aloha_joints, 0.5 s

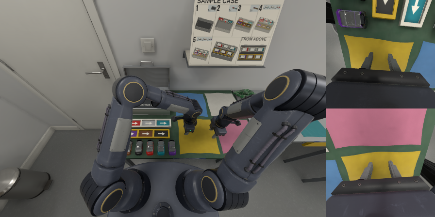R joints -3 27 -29 120 -12 28 -102, 362 -329 35, 0 0 -100, -100 0 0, 46. L joints -34 60 21 89 -39 56 -14, 368 -146 68, 0 0 -100, 100 1 0, 43. Torso joints 498. Base. Head 0 52. Camera 47 -2 705, 61 0 -79, 0 -100 0
[-0.593, 1.041, 0.363, 1.553, -0.676, 0.983, -0.241, 0.39, -0.051, 0.479, -0.505, 2.093, -0.207, 0.495, -1.785, 0.42, 0.498, 0.000, 0.000, 0.000, 0.001, 0.909]

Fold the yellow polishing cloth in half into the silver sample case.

[-0.603, 1.127, 0.317, 1.569, -0.719, 0.877, -0.202, 0.39, -0.021, 0.523, -0.489, 2.094, -0.199, 0.445, -1.793, 0.42, 0.498, 0.000, 0.000, 0.001, 0.001, 0.909]
